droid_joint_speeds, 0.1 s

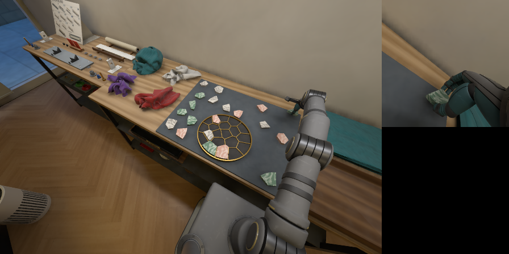R joints -1 65 -10 39 0 37 14, 736 -33 51, 5 0 -100, 97 -23 5, 30, tips 12 18 104, 18 61 105, 3 61 105. Torso joints 474. Base. Camera 3 195 635, 49 29 -82, 51 -86 0

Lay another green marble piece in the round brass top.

[-0.66, -0.68, -0.88, 1.21, -0.20, -0.02, 1.39, 0.81, 0.000, 0.000, 0.000, 0.000, 0.000, 0.000, 0.000, 0.000, 0.000, 0.000, 0.000, 0.000, 0.00]
